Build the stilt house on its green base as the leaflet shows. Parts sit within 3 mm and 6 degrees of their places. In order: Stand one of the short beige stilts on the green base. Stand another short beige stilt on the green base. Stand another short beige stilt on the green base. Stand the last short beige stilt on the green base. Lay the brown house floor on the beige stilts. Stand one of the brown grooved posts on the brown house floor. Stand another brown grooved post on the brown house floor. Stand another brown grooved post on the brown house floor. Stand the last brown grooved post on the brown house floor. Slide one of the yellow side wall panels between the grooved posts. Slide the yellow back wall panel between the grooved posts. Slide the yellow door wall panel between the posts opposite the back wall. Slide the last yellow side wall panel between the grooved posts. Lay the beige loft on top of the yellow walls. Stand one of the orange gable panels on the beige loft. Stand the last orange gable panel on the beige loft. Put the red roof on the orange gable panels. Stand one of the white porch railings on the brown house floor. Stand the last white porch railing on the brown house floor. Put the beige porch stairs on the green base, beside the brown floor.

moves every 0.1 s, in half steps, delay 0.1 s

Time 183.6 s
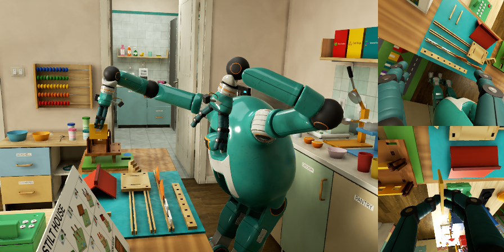C512 R403586628476596489522495403000t500493645i512509646m488509646e454550696 L518566527462592509447471579126t500575645i512427647m488427647e606544505

hold
hold
hold
hold
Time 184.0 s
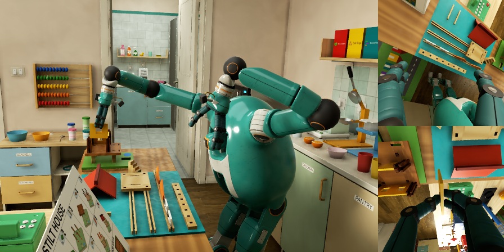C512 R403586630476597490521495402000t500493645i512509646m488509646e454550697 L517566528462592509448470580126t500575645i512427647m488427647e604544505

R500500500
hold
hold
R497482510
R492468527
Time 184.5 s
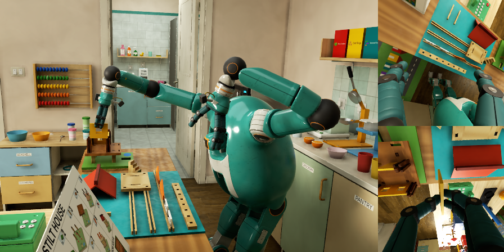C512 R403586630476597490521495402000t500493645i512509646m488509646e454550697 L517566528462592509448470580126t500575645i512427647m488427647e604544505

R484476558
R475496587
R471508599
R474514591
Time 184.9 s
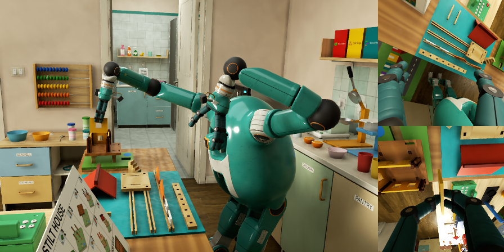C512 R400581642476597490521495402000t500493645i512509646m488509646e456549704 L517566528462592509448470580126t500575645i512427647m488427647e604544505

R482526560
R490532529
R497522510
R499508504
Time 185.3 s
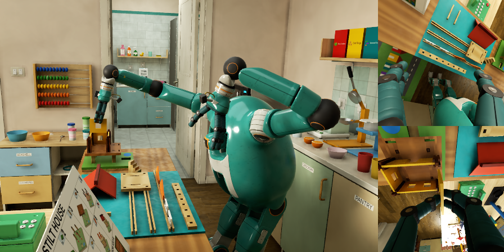C512 R396586656476597490521495402000t500493645i512509646m488509646e459551714 L517566528462592509448470580126t500575645i512427647m488427647e604544505

hold
hold
hold
R498502500
R498506500498500498500
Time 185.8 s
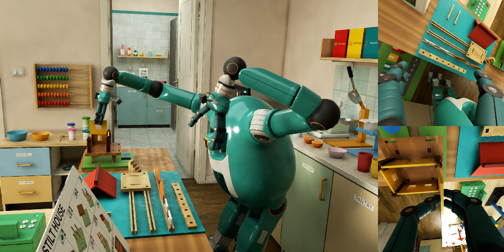C512 R396587656476597490521495402000t500493645i512509646m488509646e459552714 L517566528462592509448470580126t500575645i512427647m488427647e604544505

R498510502497500496500
R496512501497500496500
R498512502
R500512500498500498500
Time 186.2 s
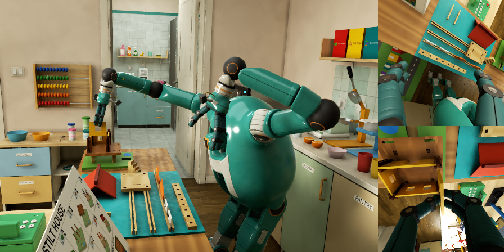C512 R395590656479597488521493402000t500493645i512509646m488509646e458553714 L517566528462592509448470580126t500575645i512427647m488427647e604544505

R500510500
R498510500
R500512500
R500514500
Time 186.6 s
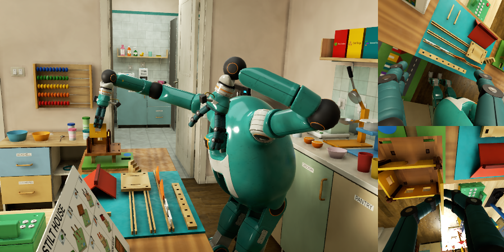C512 R395592656479597487521492402000t500493645i512509646m488509646e458554714 L517566528462592509448470580126t500575645i512427647m488427647e604544505

R500512502
R500510502
R500510500
hold
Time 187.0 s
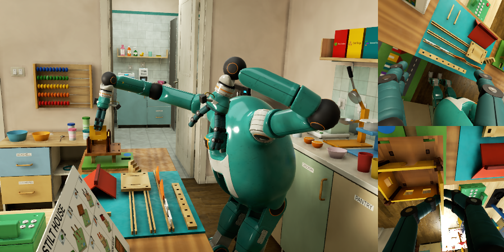C512 R395594657479597487521492402000t500493645i512509646m488509646e458555715 L517566528462592509448470580126t500575645i512427647m488427647e604544505

hold
Rt500520489i500482490
hold
R500504500
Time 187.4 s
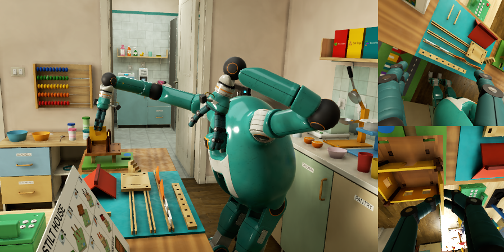C512 R395595656479597487521492402000t500493645i512509646m488509646e458555715 L517566528462592509448470580126t500575645i512427647m488427647e604544505

R500520500
R500534500
R498542500
R498544500
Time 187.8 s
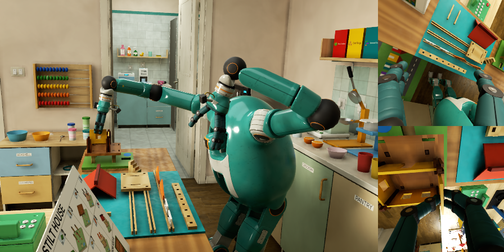C512 R395600656479597488521492402000t500493645i512509646m488509646e458557716 L517566528462592509448470580126t500575645i512427647m488427647e604544505

R500544500
R500538500
R500528500
R500518500
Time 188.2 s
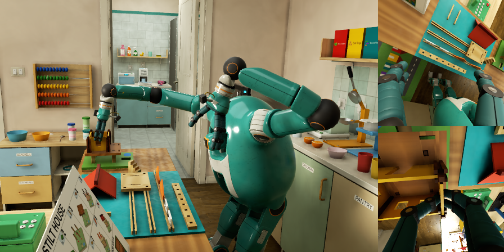C512 R395609656479597488521492402000t500493645i512509646m488509646e458560717 L517566528462592509448470580126t500575645i512427647m488427647e604544505

R500508500
hold
hold
Rt500514493i500488494m500488495
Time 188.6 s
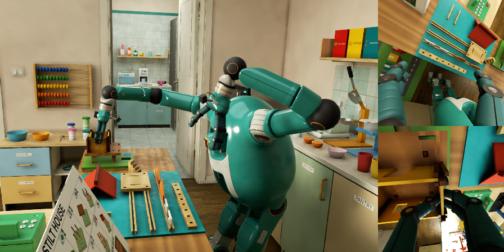C512 R395610656479597487521492402000t500493645i512509646m488509646e458561718 L517566528462592509448470580126t500575645i512427647m488427647e604544505

R498500500t500503499i500497499m500497499
Rt500499500i500501500m500501500
R500500500t500498500i500502500m500502500
R500500500t500497500i500503500m500503500
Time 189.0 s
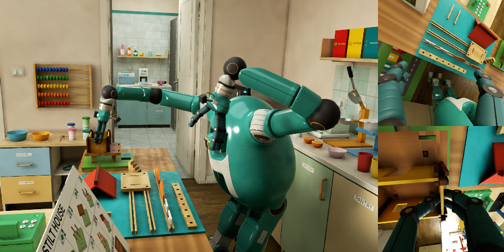C512 R395610656479597487521492402002t500491645i512511646m488511647e458561717 L517566528462592509448470580126t500575645i512427647m488427647e604544505

R500496500t500493500i500505500m500505500
R500480498t500484500i500514500m500513500
R505464495502496500500t500478500i500521500m500520500
R519450480504488499500t500475500i500524501m500524500
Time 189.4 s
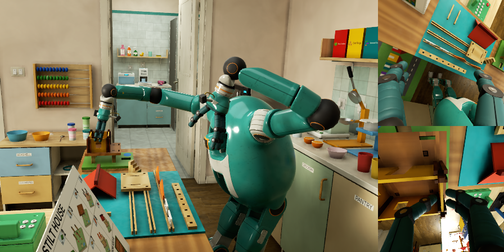C512 R395607656479597487521492403022t500480646i512520646m488519647e458561717 L517566528462592509448470580126t500575645i512427647m488427647e604544505

R533444462504480499500t500474500i500528500m500527500
R545458447504472499500t500473500i500528500m500528500
R554480438506468497500t500473500i500529500m500527500e493484473
R557490437508466497500t500480500i500522499m500523499
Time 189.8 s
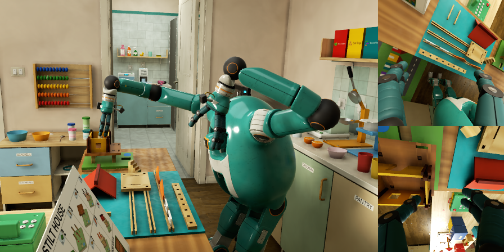C512 R403598647482598487537495407088t500447646i512553647m488552647e457557713 L517566528462592509448470580126t500575645i512427647m488427647e604544505

R555490436506466497500t500488500i500512499m500514499
R557490435506466497500t500493499
R557490435506466497500t500495499
R557492437506466497500
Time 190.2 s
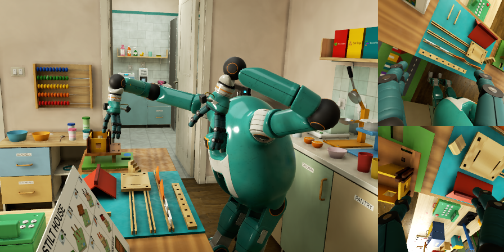C512 R416595633487599489559498420122t500430646i512569647m488570647e455554706 L517566528462592509448470580126t500575645i512427647m488427647e604544505

R555496436506466497500t500499500
R545518447504472499500
R534542458502478498500
R519550478502488498500
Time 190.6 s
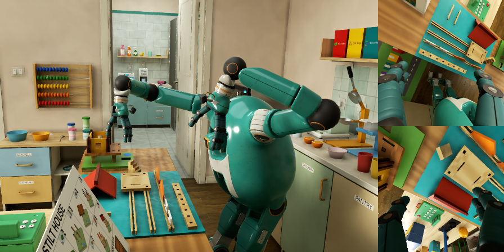C512 R427597620491599490576500435124t500428646i512569647m488570647e453554696 L517566528462592509448470580126t500575645i512427647m488427647e604544505

R507542491
R500522498
hold
hold
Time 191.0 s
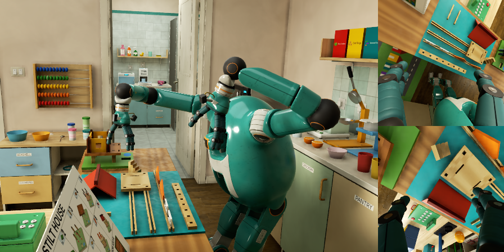C512 R428604618492599491578500438124t500429646i512569647m488570647e452558694 L517566528462592509448470580126t500575645i512427647m488427647e604544505

hold
B499496505
B497488512
B495480520
B494474526
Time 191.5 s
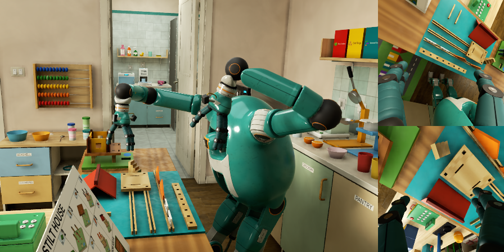C512 R428604618493599491580500440124t500429646i512569647m488570647e451558694 L519567529462592509446470578126t500575645i512427647m488427647e606544508

B494470531
R500502500 B494468533
B493470532
B494473528
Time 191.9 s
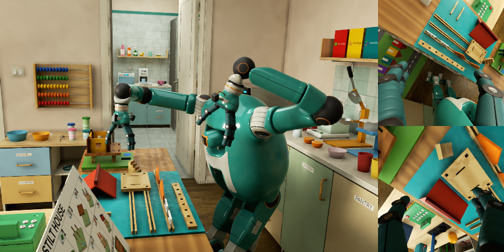C512 R428605618494599490585500447124t500429646i512569647m488570647e444558696 L526566539461592505439470573126t500575645i512427647m488427647e615544524

B495479522
B497486515
B499494506
hold
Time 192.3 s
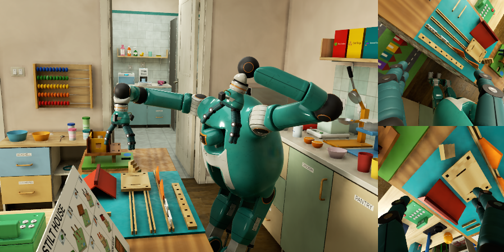C512 R427605619494599489588500453124t500429646i512569647m488570647e438558697 L531566545461592502434470569126t500575645i512427647m488427647e621544537

hold
hold
hold
hold
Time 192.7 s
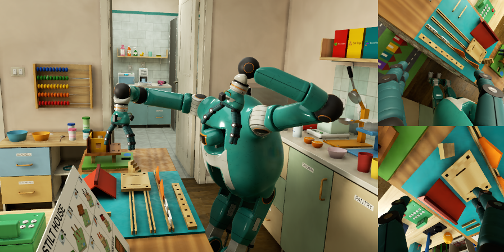C512 R427605618494599490588500453124t500429646i512569647m488570647e438558697 L531566544461592503435470570126t500575645i512427647m488427647e620544537

hold
hold
R505488497500496500500
R511480493502490501500
R521502481504480499500
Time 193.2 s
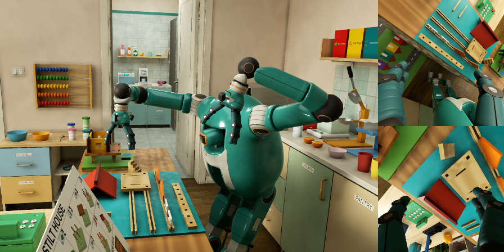C512 R428604618494599490589500453124t500429646i512569647m488570647e438558697 L531566544461592503435470570126t500575645i512427647m488427647e620544537

R529532474507472498500
R532548470507466498500
R535552469506464500500
R537552468506464500500
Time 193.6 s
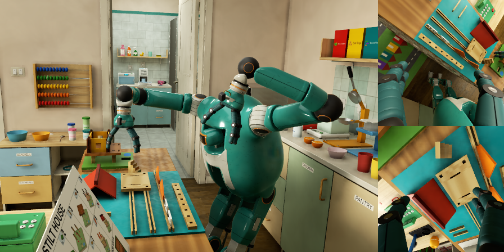C512 R433608613497600493596501472124t500429646i512569647m488570647e438560691 L531566544461592503434470570126t500575645i512427647m488427647e620544537

R537552468506464500500
R535552469506464500500
R535554469507466498500
R534554471507468498500
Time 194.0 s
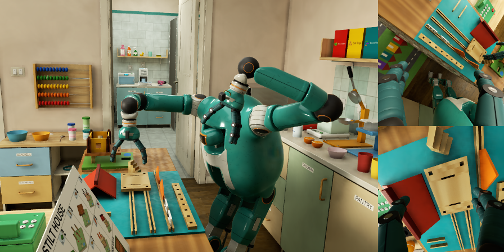C512 R441620606499600497600501499124t500429646i512569647m488570647e440566682 L531566544461592503434470570126t500575645i512427647m488427647e620544537

R529554474506470500500
R520548483502480501500
R509540492500492500500
R501524498500498500500
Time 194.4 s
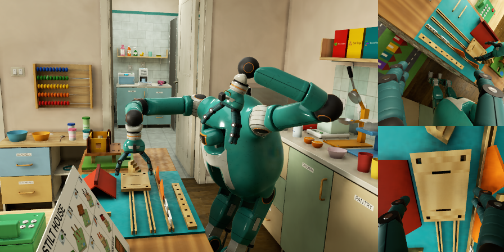C512 R448631601500600501598500519124t500429646i512569647m488570647e442571674 L531566544461592503434470570126t500575645i512427647m488427647e620544537

hold
hold
hold
hold
R502510501
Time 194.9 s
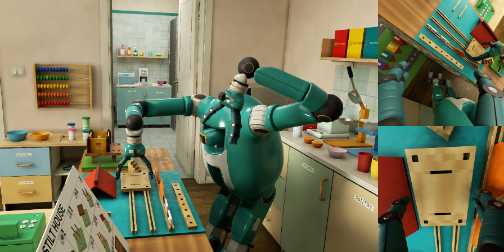C512 R448634601500600501598500520124t500429646i512569647m488570647e442573674 L531566544461592503435470570126t500575645i512427647m488427647e620544537

R503520499
R503524499500502500500
R503520499
R502512501
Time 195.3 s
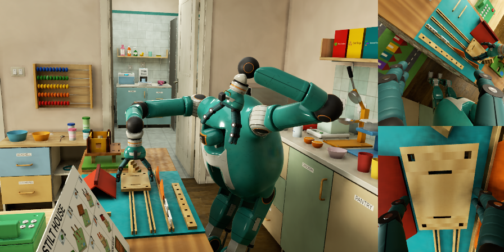C512 R448637601500600502598500520124t500429646i512569647m488570647e442575674 L531566544461592503435470570126t500575645i512427647m488427647e620544537

hold
hold
hold
R498498499t500505500i500495500m500495500
hold
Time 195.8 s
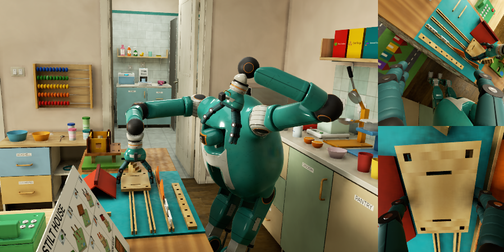C512 R448639601500600501598500519123t500429646i512569647m488570647e442576674 L531566544461592503435470570126t500575645i512427647m488427647e620544537

Rt500505500i500495500m500495500
Rt500503501i500497501m500498501
Rt500513504i500490503m500490503
Rt500524504i500482503m500482503
Rt500528503i500479503m500480503
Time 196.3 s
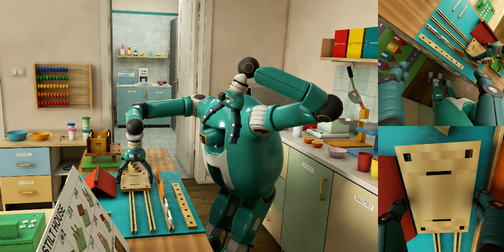C512 R448639601500600501598500519116t500432646i512566647m488566647e442576674 L531566544461592503435470570126t500575645i512427647m488427647e620544537

Ri500478503m500479503
R502498501
R502486501
R500470500
R500450500
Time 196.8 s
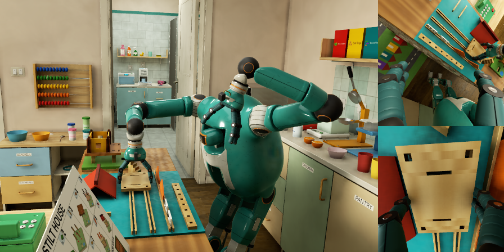C512 R448638601500600502598500519114t500434646i512565647m488565647e442575674 L531566544461592503435470570126t500575645i512427647m488427647e620544537

R499434502
R493418508
R481410519
R462420541
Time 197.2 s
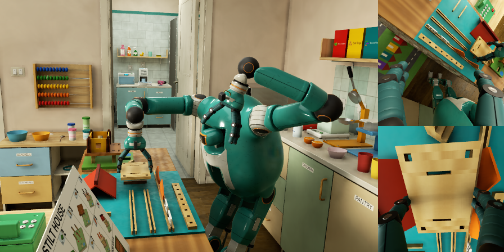C512 R448624602500600501598500519114t500434646i512565647m488565647e442568675 L531566544461592503435470570126t500575645i512427647m488427647e620544537

R447438557
R438450564
R435452566
R435454566
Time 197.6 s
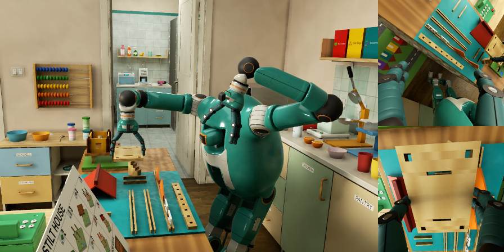C512 R437609613500600501598500519114t500434646i512565647m488565647e439561685 L530566545461592503435470570126t500575645i512427647m488427647e620544537

R435454566
R433458567
R432464569
R430474570
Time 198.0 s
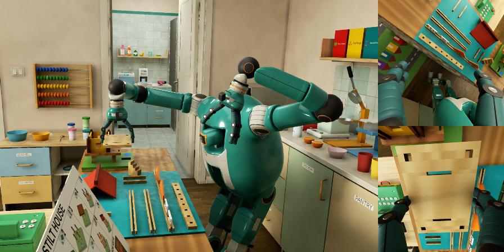C512 R423600627500600501598500519114t500434646i512565647m488565647e438556697 L531566544461592503435470570126t500575645i512427647m488427647e621544537

R429480572
R429486572
R429488572
R427488574
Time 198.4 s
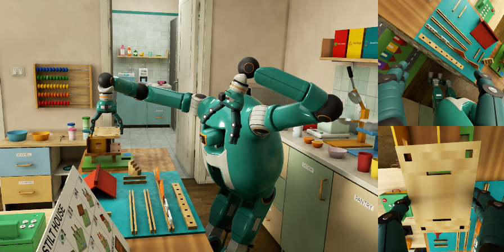C512 R407595643500600501598499519114t500434646i512565647m488565647e439555707 L531566544461592503435470570126t500575645i512427647m488427647e620544537

R427488574
R429490574
R429492572
R433500567
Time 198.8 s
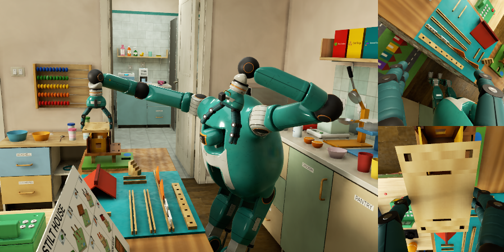C512 R392593659501600501598499519114t500434646i512565647m488565647e439554712 L531566544461592503435470570126t500575645i512427647m488427647e620544537

R442514557499500502500
R464526535
R485532514
R495520503
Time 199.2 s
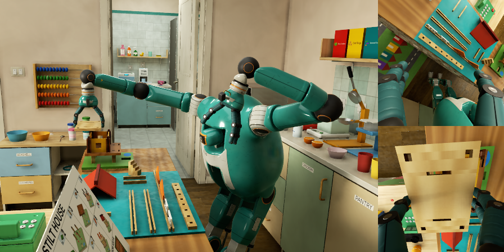C512 R380596671501600501598499519114t500434646i512565647m488565647e439555712 L530566545461592503435470570126t500575645i512427647m488427647e620544537

hold
hold
hold
hold
R516502503
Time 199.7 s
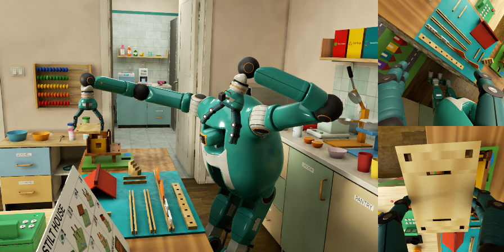C512 R379598672500600501598500519114t500434646i512565647m488565647e439556713 L531566544461592503435470570126t500575645i512427647m488427647e620544537

R533504508
R546506512
R553506512e516494557
R543512509498500499500
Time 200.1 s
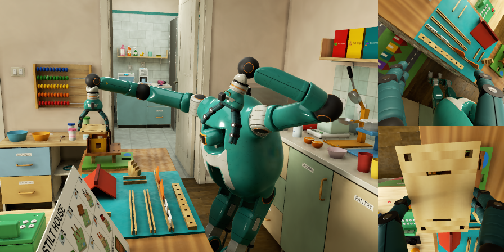C512 R387599674499600501598501519114t500434646i512565647m488565647e440557720 L530566545461592503435470570126t500575645i512427647m488427647e620544537

R525514506
R512510502
R503502499
hold
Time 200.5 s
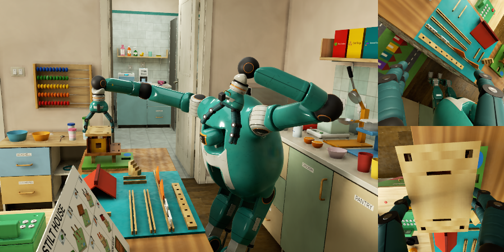C512 R392601675499600501598501519114t500434646i512565647m488565647e442556728 L530566544461592503435470570126t500575645i512427647m488427647e621544537

hold
hold
R500504500
R500508500
R500512500
